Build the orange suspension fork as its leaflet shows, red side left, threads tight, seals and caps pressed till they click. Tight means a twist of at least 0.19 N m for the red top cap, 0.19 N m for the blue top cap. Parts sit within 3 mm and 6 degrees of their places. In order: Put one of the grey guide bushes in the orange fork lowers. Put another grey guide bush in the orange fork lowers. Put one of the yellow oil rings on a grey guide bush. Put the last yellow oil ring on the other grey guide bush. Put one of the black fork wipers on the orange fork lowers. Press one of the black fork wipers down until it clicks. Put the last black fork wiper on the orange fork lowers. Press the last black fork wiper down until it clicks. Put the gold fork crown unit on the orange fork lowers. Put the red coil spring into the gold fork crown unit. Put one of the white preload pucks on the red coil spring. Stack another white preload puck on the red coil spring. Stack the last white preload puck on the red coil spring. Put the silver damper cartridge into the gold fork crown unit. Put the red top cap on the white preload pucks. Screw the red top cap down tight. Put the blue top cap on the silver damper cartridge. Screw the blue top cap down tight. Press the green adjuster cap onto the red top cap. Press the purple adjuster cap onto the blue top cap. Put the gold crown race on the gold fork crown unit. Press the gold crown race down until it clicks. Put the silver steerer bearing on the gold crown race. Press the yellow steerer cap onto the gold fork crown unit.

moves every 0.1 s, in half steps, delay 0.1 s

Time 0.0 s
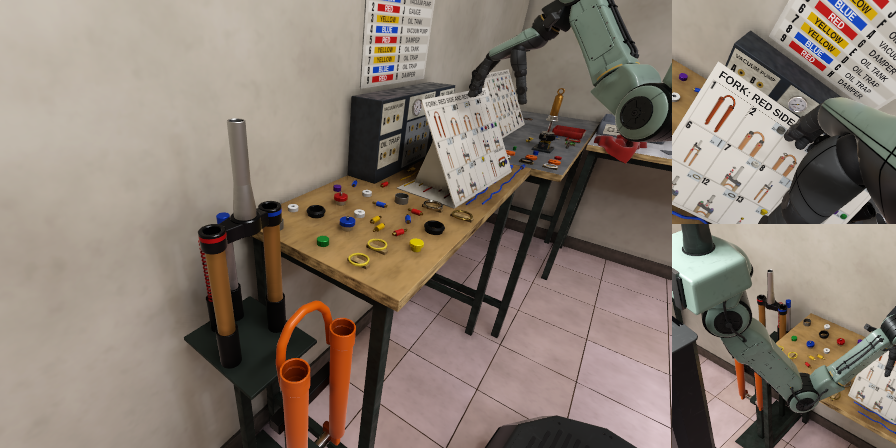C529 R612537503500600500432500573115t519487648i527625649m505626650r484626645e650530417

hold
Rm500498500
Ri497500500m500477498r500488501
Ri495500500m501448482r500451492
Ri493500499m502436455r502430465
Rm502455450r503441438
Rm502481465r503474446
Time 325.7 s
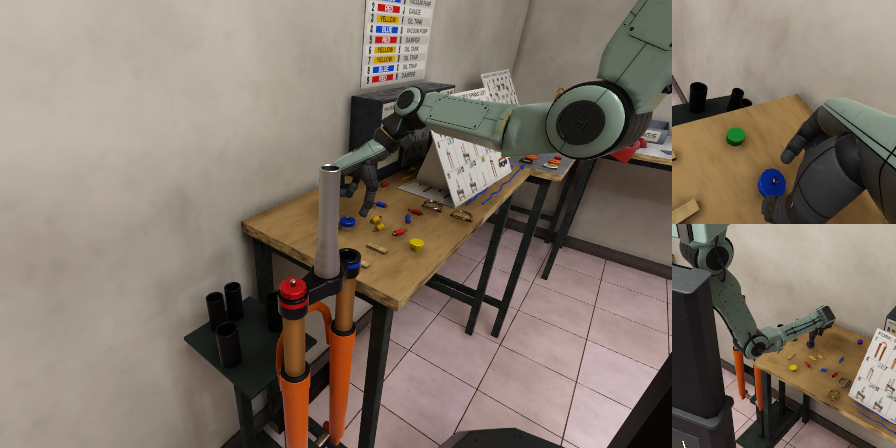C529 R513596438498599486401500516028t519524648i520589650m508553589r487548579e593526377

R500524500
hold
hold
hold
Rt501502500i500498500
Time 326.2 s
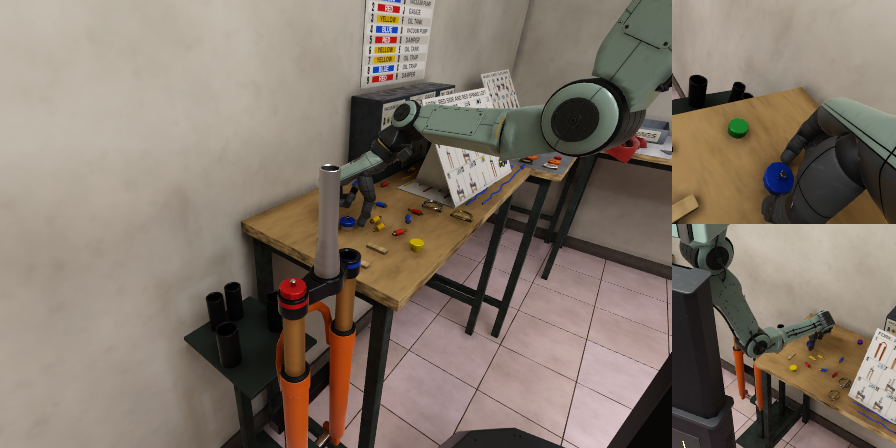C529 R513600439498599486401500516028t519524648i520589650m508553589r487548579e593526378

Rt500505500i500495500
hold
R500500500t500504500i500495500
Rt500503500i500495500
Rt500503500i500495500
Rt500502500i500497499
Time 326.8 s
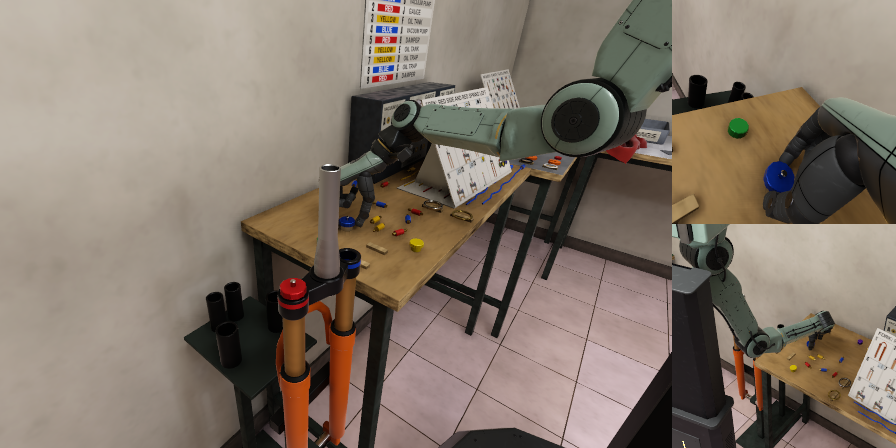C529 R513600438498599486401500516020t519529649i520583650m508553589r487548579e593526377

Rt501509498i502491497m500500497r500500498
Rt501515496i502485496m500500496r500500496
Rt501517496i502484496
Rt501517496i502484496m500500496r500500496
R500498500m500500496r500500497
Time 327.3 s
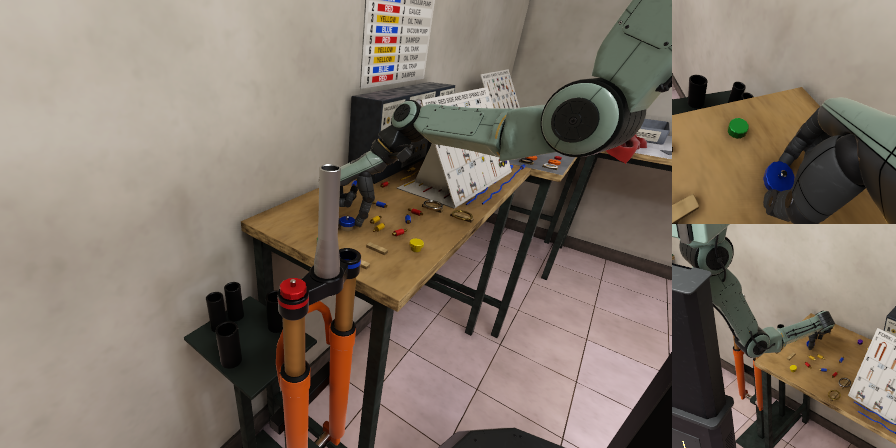C529 R513600438498599486401500516018t520530648i520582649m508553585r487548576e593526377

R500492500m500500496r500500497
R500482500m500500496r500501497
R500476500
R500484500m500500497r500501497
Rm500500497r500501497
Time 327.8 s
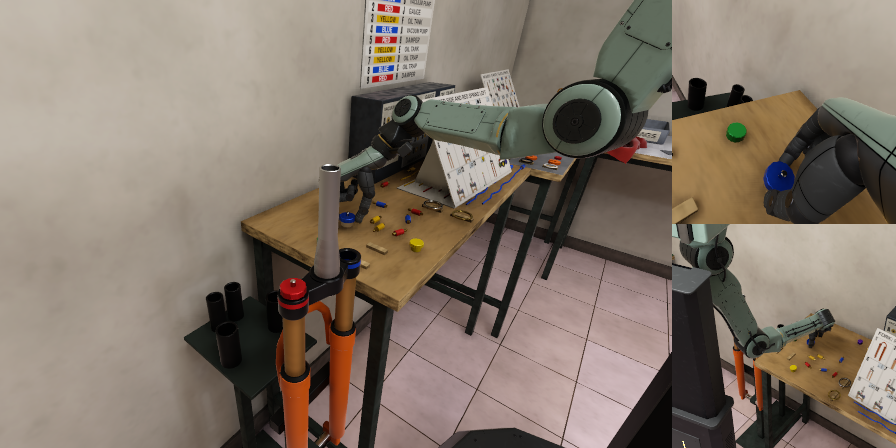C529 R513597439498599486401500516018t519530648i520581649m508553579r487549571e593526377

hold
Rm500501498r500501498
R500496496
R500478470
R498460442
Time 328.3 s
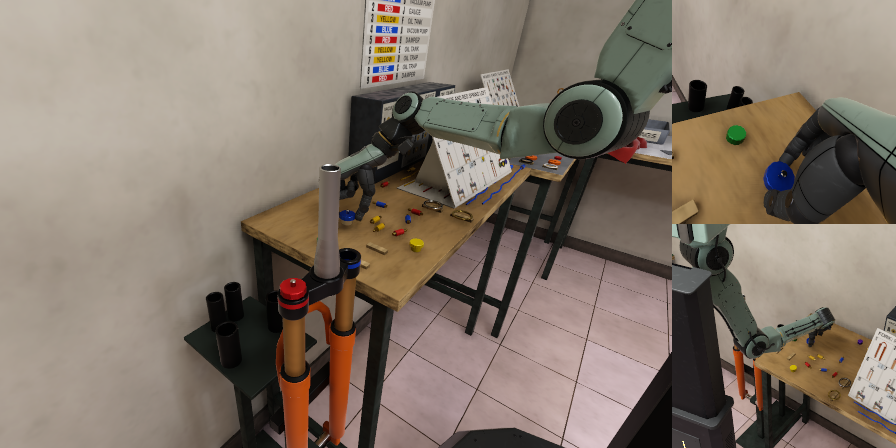C529 R513594436498599486401500516018t519530648i520581649m508554576r487551567e594527374

R497456418
R498456403
R497456402
R496454404
R495454403
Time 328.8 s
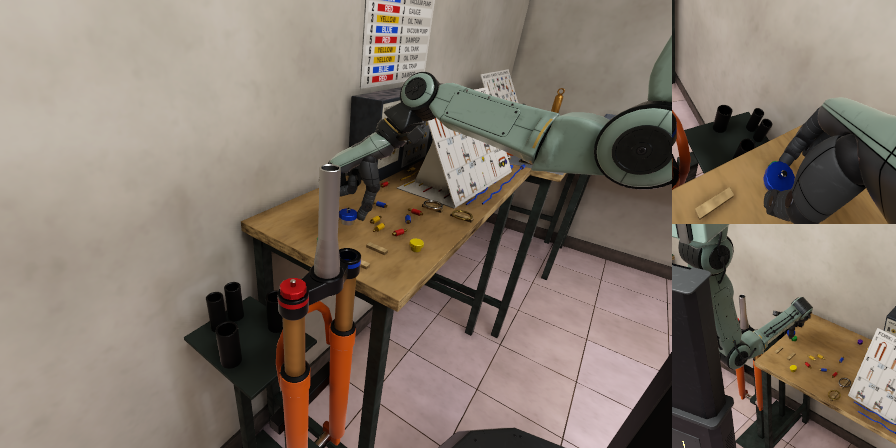C529 R512582411498599487401500516018t519530648i520581649m508554576r487551567e604530358

R497456402
R496462400
R496474400
R496500409
R499520426
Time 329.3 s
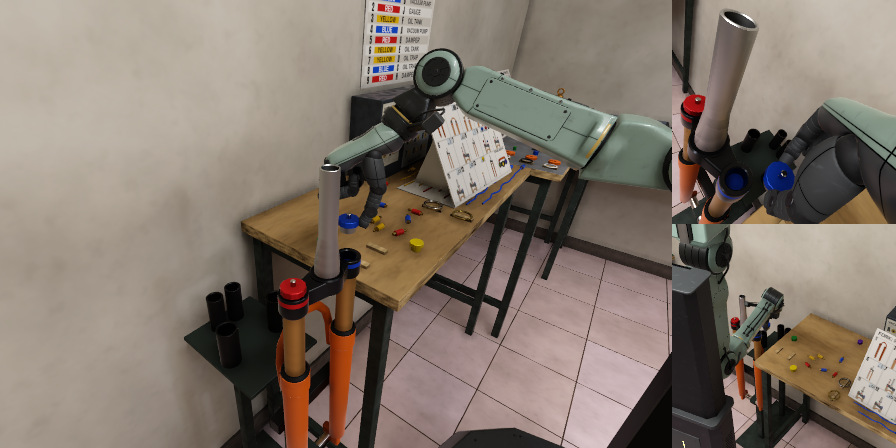C529 R511574384498599487401500516018t519530648i520581649m508554576r487551567e616531349

R500516457498498501500
R500506487
hold
hold
hold
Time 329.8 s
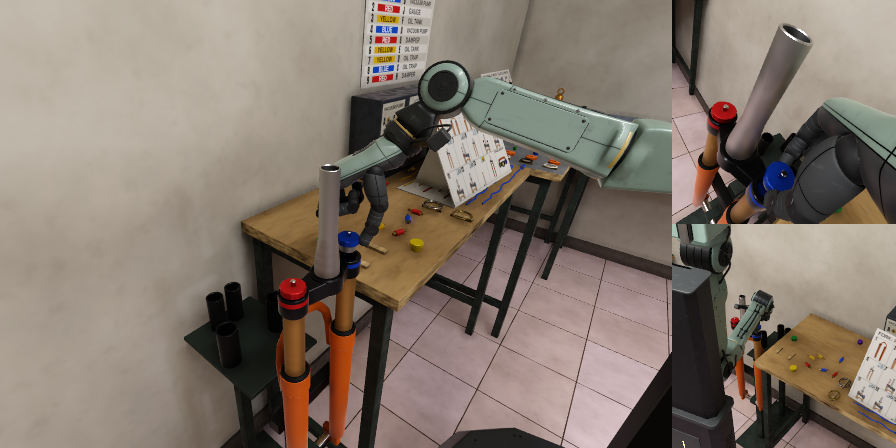C529 R510576378498599487401500515018t519530648i520581649m508554576r487551567e619530348

hold
hold
R502506499
R503512496
R503516496
R502516499
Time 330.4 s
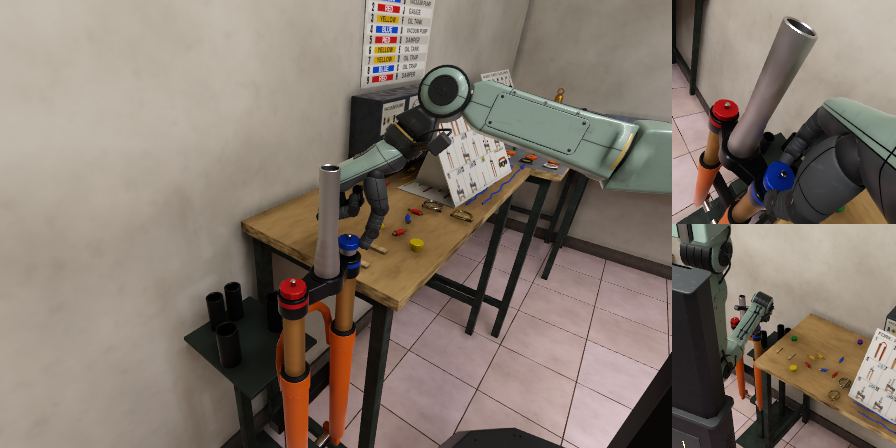C529 R511579378498599486401500515018t519530648i520581649m508554576r487551567e619530347

R502514499
R500510500
R500508500
hold
hold
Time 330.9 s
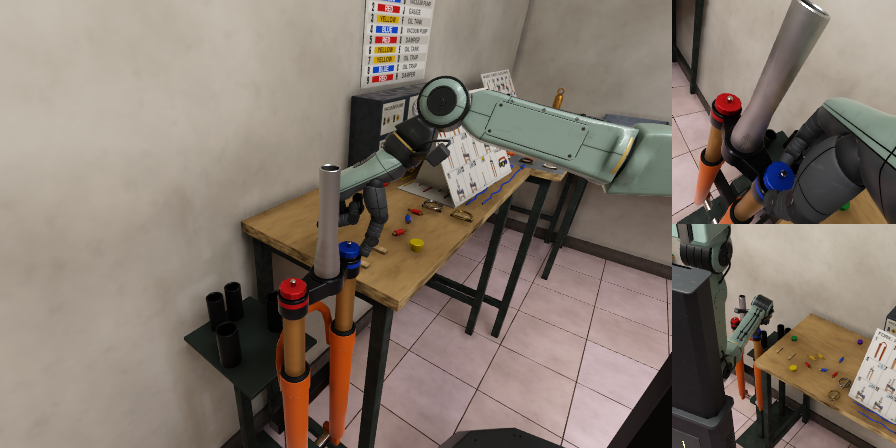C529 R511581378498599486401500515018t520531648i520582649m508554576r487551567e619530347

hold
R500500500500512500500
R502500499500526500500
R503500501500536500500
R502500499500542500500
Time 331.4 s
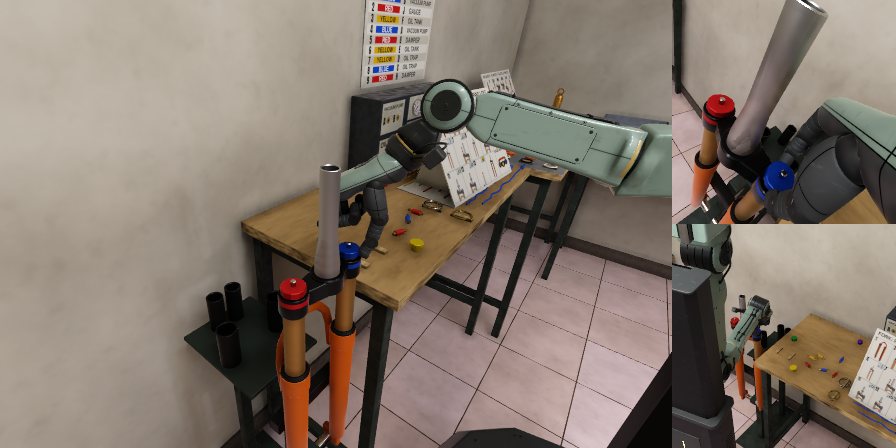C529 R511581378496599487405500532018t519531648i520582649m508554576r487551567e623530347

R502500499500546500500
R502500499500546500500
R502500499502546499500
R501500497502546499500
R501500497501548502500
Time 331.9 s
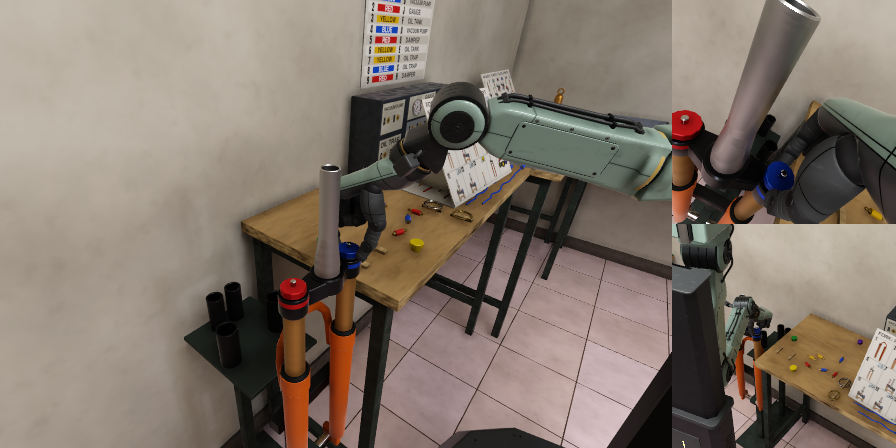C529 R511581378491599490425500566018t519531648i520582649m508554576r487551567e626530348

R501500497500548500500
R501500497500552500500
R499500498500558500500
R499500498499562498500
R498500496499568498500t503516496r500501500
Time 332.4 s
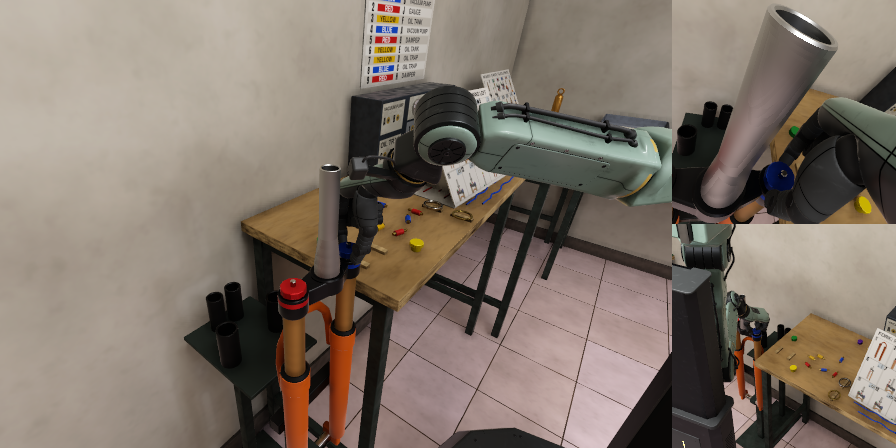C529 R511581377486599496474500596018t519531648i520582649m508554576r487551567e617531352

R498500496499574498500
R498500496499562498500
R498500496499532498500
hold
hold
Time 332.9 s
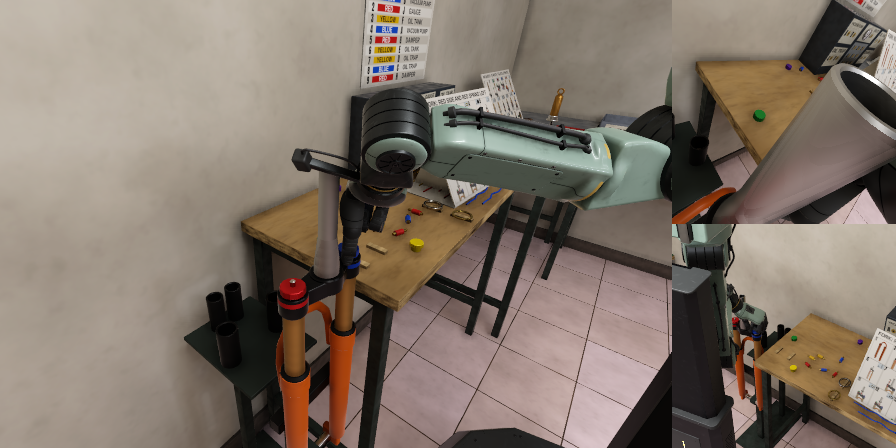C529 R511581377486599502516500599018t518531648i520582650m508554576r487552567e604531351

R498496501499496498500t503513497i502486497
R499494503500486500500t501505499i501495499
R499494503500462500500t499500500i500501500
R499494503500438500500t499500500
R502496504500428500500t499499500i500501500
